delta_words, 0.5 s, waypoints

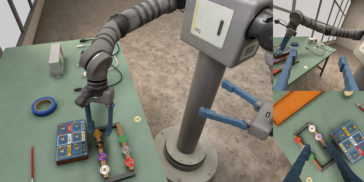R -131 582 419, -3 95 -31, -98 3 21, 46. L 236 427 423, -73 7 68, 67 -12 74, 124. Camera 736, 0 69 73, 100 0 0

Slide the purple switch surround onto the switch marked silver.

R left 9 down 68 near 41 tipaway 4 ccw 3 tipleft 1 L right 0 tipaway 0
